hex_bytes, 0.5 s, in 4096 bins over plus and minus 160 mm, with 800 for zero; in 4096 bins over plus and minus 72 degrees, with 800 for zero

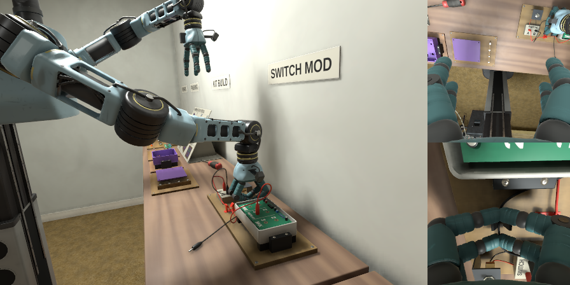R 83 339 683, 0 100 0, -96 0 -27, 0, tips 19 -3 109, 19 6 109, -19 5 110, -19 -5 110. L -54 -75 892, 0 100 0, 38 0 -93, 112, tips 19 66 131, 19 -66 131, -19 -66 131, -19 66 131. Base. Camera 361, -2 21 98, 100 7 0

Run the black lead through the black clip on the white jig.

80A84D890800800800FFF800800800800800800800800800800800800800800800800800800000800800800800800800800800800800800800800800800
